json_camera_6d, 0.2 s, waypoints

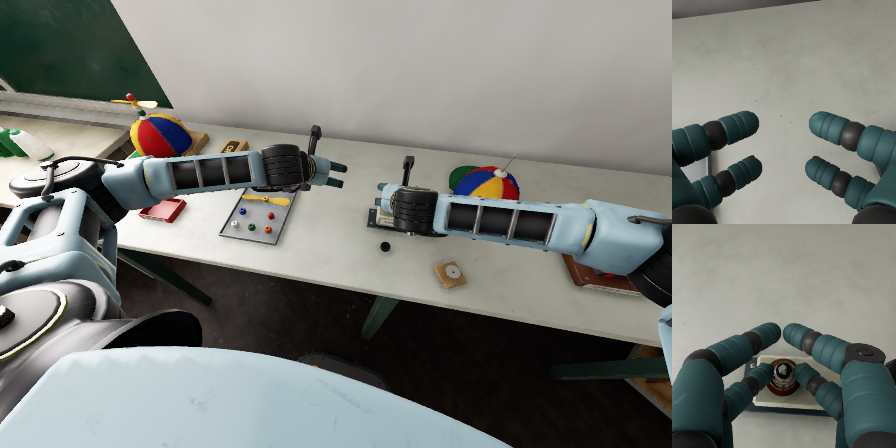R 153 -79 593, 9 -24 97, 99 10 -7, 1, tips 19 -10 129, 19 7 128, -19 15 131, -19 -16 131. L -28 -144 606, 30 -19 93, 92 31 -23, 30, tips 19 23 109, 19 -23 109, -19 -23 109, -19 23 109. Base. Head 17 54. Camera 544, 0 -58 -81
{"right": {"position": [0.153, -0.079, 0.593], "rotation": [0.081, -0.964, -0.253, 0.992, 0.102, -0.070], "gripper": 0.001, "thumb": [0.019, -0.010, 0.129], "index": [0.019, 0.007, 0.128], "middle": [-0.019, 0.015, 0.131], "ring": [-0.019, -0.016, 0.131]}, "left": {"position": [-0.028, -0.144, 0.606], "rotation": [0.250, -0.930, -0.271, 0.921, 0.314, -0.229], "gripper": 0.030, "thumb": [0.019, 0.023, 0.109], "index": [0.019, -0.023, 0.109], "middle": [-0.019, -0.023, 0.109], "ring": [-0.019, 0.023, 0.109]}, "base": [0.000, 0.000, 0.000], "head": [0.301, 0.948]}

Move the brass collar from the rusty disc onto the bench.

{"right": {"position": [0.153, -0.082, 0.588], "rotation": [0.081, -0.964, -0.253, 0.992, 0.102, -0.070], "gripper": 0.001, "thumb": [0.019, -0.010, 0.129], "index": [0.019, 0.007, 0.128], "middle": [-0.019, 0.007, 0.128], "ring": [-0.019, -0.007, 0.128]}, "left": {"position": [-0.028, -0.144, 0.605], "rotation": [0.250, -0.929, -0.271, 0.921, 0.315, -0.228], "gripper": 0.030, "thumb": [0.019, 0.023, 0.109], "index": [0.019, -0.024, 0.109], "middle": [-0.019, -0.024, 0.109], "ring": [-0.019, 0.024, 0.109]}, "base": [0.000, 0.000, 0.000], "head": [0.299, 0.945]}
